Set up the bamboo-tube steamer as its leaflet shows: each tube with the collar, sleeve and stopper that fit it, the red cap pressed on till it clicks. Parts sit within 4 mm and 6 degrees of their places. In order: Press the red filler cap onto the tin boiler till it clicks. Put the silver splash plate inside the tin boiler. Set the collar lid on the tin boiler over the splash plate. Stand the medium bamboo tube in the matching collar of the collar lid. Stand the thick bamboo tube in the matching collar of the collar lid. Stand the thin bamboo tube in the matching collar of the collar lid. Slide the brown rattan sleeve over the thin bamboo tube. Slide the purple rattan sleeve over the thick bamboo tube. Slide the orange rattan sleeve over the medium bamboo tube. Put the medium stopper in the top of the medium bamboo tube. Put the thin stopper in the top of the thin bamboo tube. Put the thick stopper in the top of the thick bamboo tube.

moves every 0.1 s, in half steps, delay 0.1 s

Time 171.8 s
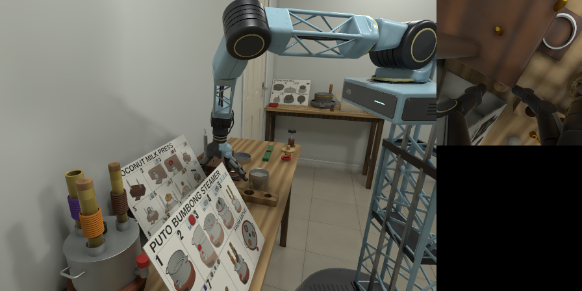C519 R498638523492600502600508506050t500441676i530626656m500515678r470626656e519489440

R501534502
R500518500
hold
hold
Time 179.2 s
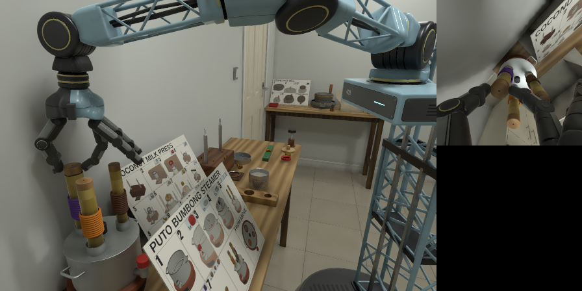C519 R421562394491600500595508532034t500450676i530626656m500508675r470626656e541475395

hold
hold
Rt500489500m500503500
hold
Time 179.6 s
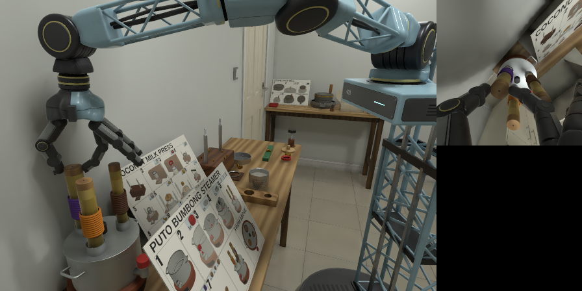C519 R421562394491600500595508532034t500450676i530626656m500508675r470626656e541475395

Rt500489500
Rt500490499m500504500
Rt500495500m500506501
Rt500498500m500506502
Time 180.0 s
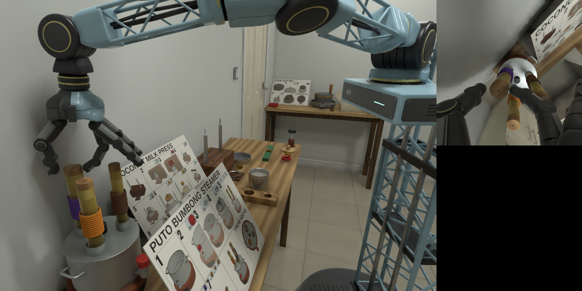C519 R421562394491600500595508532049t500439676i530626656m500511675r470626656e541475395

Rm500507502
Rm500506502
Rt500501500
hold
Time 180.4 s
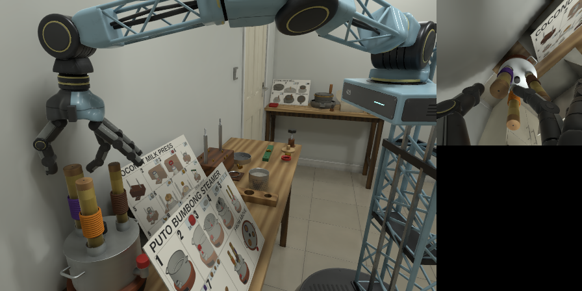C519 R421562394491600500595508532059t500436676i530626656m500519678r470626656e541475395

hold
R501480502
R501460502
R503438501
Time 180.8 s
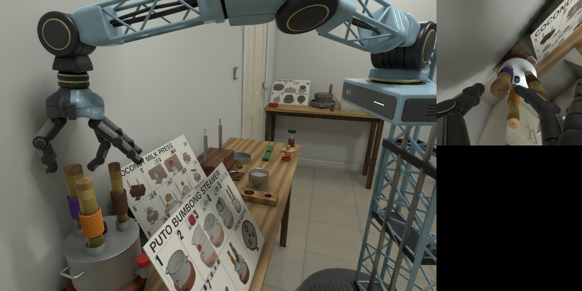C519 R421560394491600500595508532060t500437676i530626656m500520678r470626656e541474395

R507432500e508472497
R520428498
R541434496
R564438494
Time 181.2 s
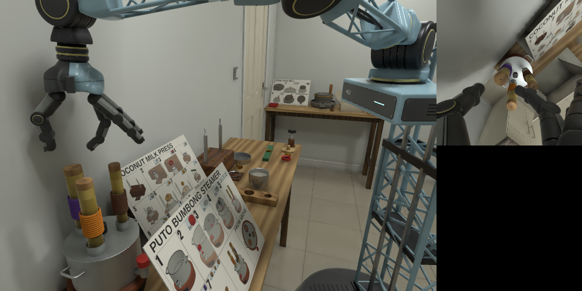C519 R424546394491600500595509532060t500437676i530626656m500520678r470626656e544467394

R581446495
R583456493e573440451
R574462495e567452460
R558472496e551466472
